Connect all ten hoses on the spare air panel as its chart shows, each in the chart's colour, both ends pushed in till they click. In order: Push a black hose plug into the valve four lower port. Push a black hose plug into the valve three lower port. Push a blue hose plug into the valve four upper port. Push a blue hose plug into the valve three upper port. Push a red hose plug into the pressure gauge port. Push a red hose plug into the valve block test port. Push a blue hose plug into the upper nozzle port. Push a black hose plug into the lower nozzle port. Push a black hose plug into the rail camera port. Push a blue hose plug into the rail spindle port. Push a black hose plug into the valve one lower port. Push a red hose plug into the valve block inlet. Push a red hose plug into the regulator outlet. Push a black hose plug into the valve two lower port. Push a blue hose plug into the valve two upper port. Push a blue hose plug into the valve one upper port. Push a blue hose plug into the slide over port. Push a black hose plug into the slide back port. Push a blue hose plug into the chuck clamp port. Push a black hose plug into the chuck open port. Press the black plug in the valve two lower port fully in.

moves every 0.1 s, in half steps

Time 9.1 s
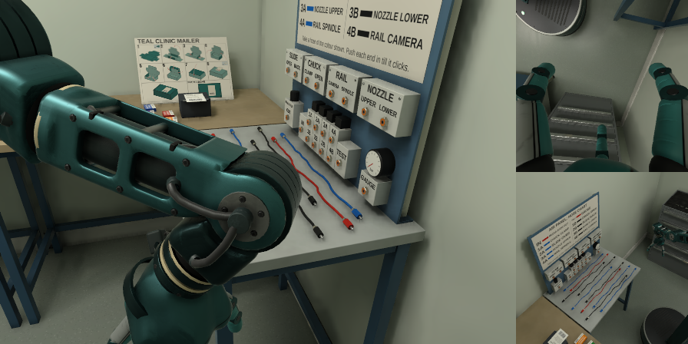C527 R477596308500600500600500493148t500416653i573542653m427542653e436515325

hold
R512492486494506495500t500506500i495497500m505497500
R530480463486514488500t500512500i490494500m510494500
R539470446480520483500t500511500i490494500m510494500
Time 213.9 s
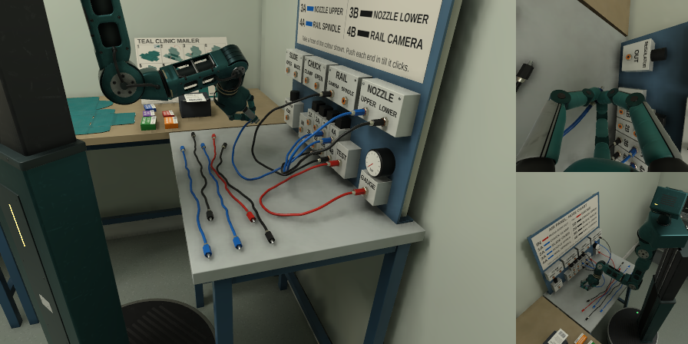C527 R491586504550566557585452481000t500489649i500500645m490506651e418547441

R471450414493526490500
R482450413493526490500
R494452412493526490500
R503454410493528490500
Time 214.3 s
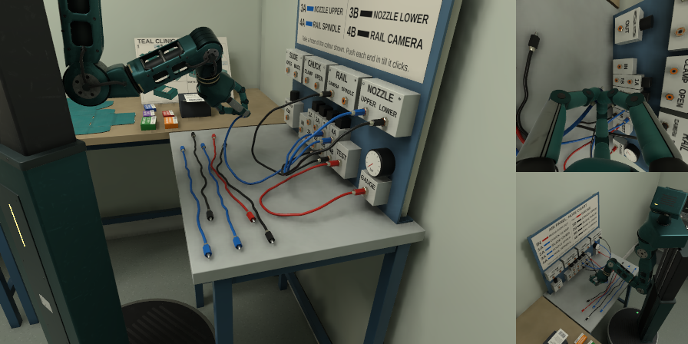C527 R487575486563564543577445468000t500489649i500500645m490506651e404546437

R514456412492528489500
R521456412492528489500
R531456414490528490500
R542456419488528491500
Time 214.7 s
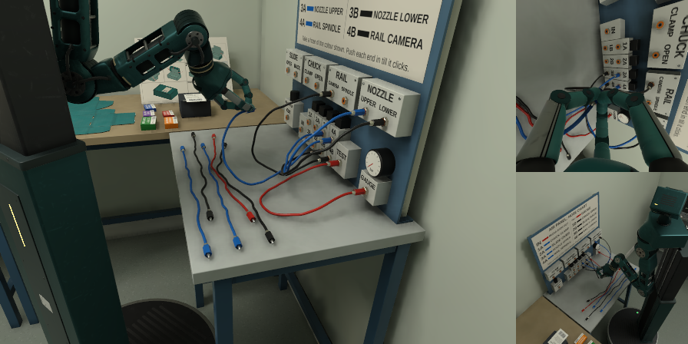C527 R491566467574561526566438457000t500489649i500500645m490506651e400546439

R558460431488526491500
R578468451488524491500
R592476469487524492500t500524484i479488480m532482471
R600482480488522494500t500519488i484491486m526485478
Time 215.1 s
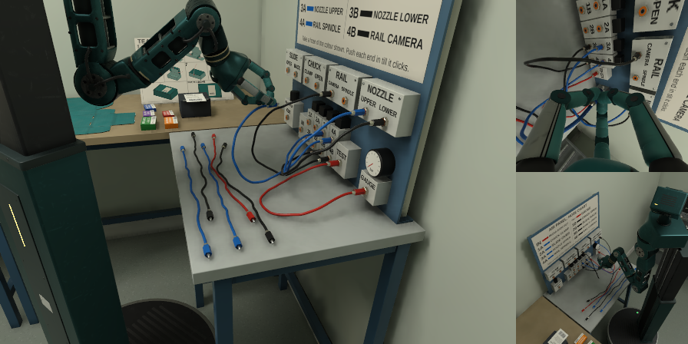C527 R506559455581558507554431452000t500489649i500500645m490506651e413547440

R599486486488520494500t500518489i485491487m526485479
R596488488486520495500t500521486i481489483m529483474
R588488491488518497500t500524484i479488479m532481470
R579492496490514497500t500525482i477487477m534481468
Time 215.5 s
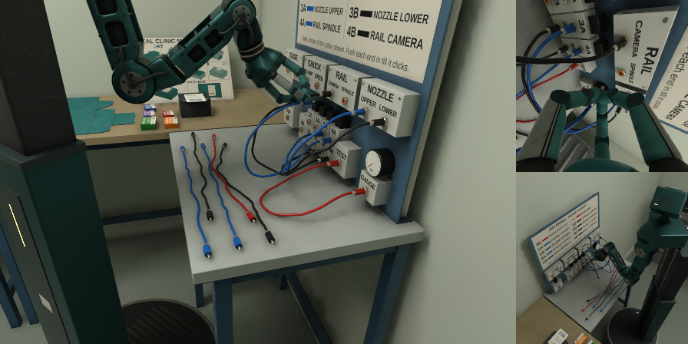C527 R527556452583556491545425452000t500489649i500500645m490506651e431546442

R566496498493510498500
R552500503
R535500506t500524484i479488480m532482471
R518500504t500519488i484491486m526485478
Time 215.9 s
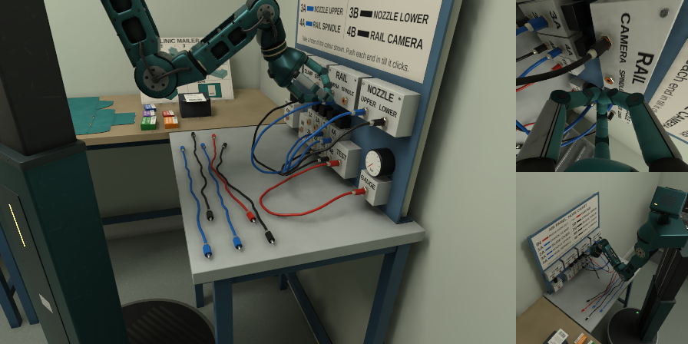C527 R538556452583554485542423452000t500489649i500500645m490506651e441543444

Rt500517490i486492489m524486481
R500500500
hold
hold
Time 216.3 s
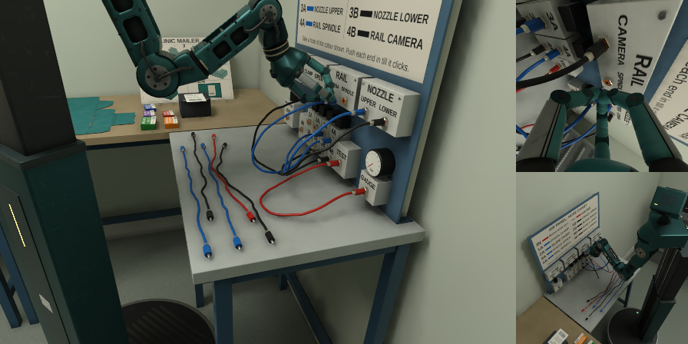C527 R539556452583554485542423452000t500489649i500500645m490506651e442543444

R510502503500508500500t500518489i485491488m525485480
R516502505499514498500
R518500507
R512500506
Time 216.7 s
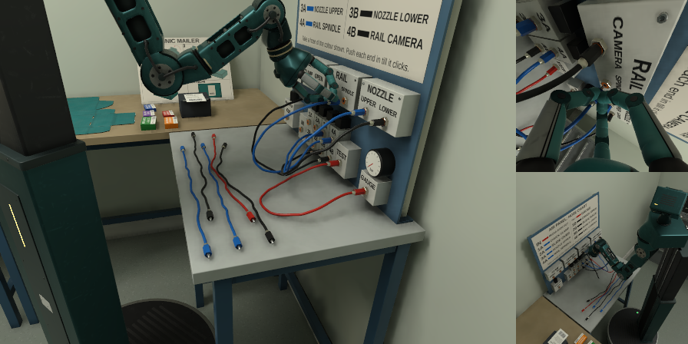C527 R541556453582554480539422450000t500489649i500500645m490506651e443542445

R511498504
R512498503502500499500
R516498505t500521487i482490484m529483476
R519500506t500524485i479488481m532482472
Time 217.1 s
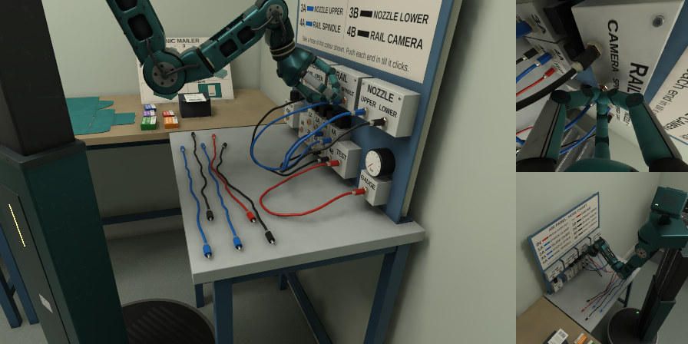C527 R543556453582554480538423449000t500489649i500500645m490506651e445542446

R518500507t500527482i477486477m535480468
hold
Rm535480467
hold
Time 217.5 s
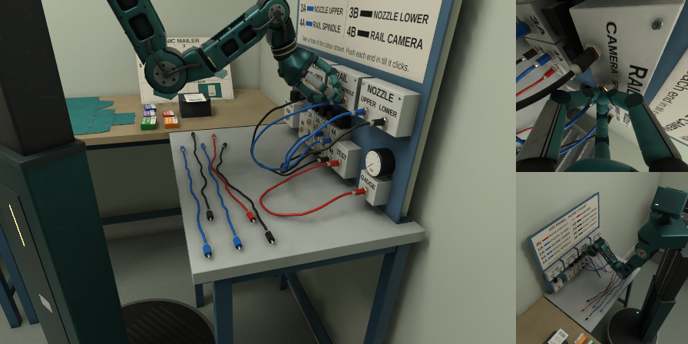C527 R543556454581554479538423449000t500489649i499499645m490506651e446541446

hold
R510500503t500526482i478487478m534480468
R507500502t500519488i486492487m526485478
Rt500503498i504502501m508495494
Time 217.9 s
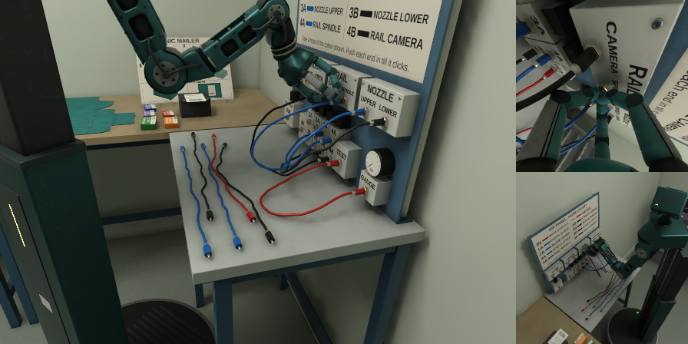C527 R543556454582554480538423449000t500489649i499499645m490506651e446542446

Rt500491503i518510507m494504501
R504500502t500489504i518511508m491505502
R500502500t500489503m490506502
R495504496503492490500t500496501i509505503m495503501
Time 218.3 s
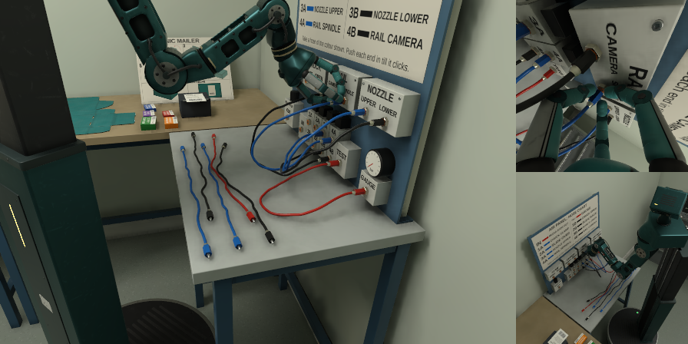C527 R544556454582554480538423449021t500478653i512507651m482510652e445542446

R496506495504482479500i508505503
R495508494505478476500t500501499i508505502m501499500
R494508492504476475500
R494508492505476474500t500501500i502501500
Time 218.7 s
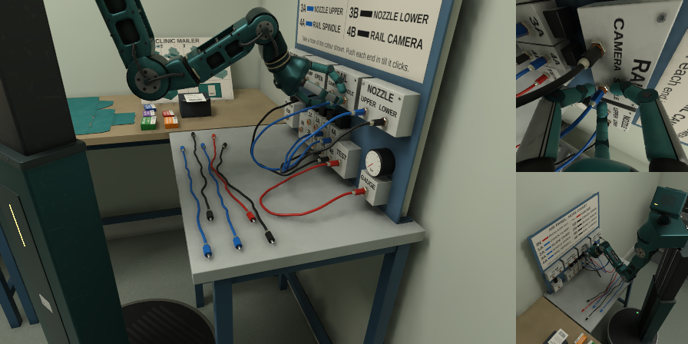C527 R543557453591541494533419452028t500478652i521512653m481511652e435545442

R494510492506478475500i499499499
R495508494506478475500
R495508494504478475500i498499500
R495508494504478475500
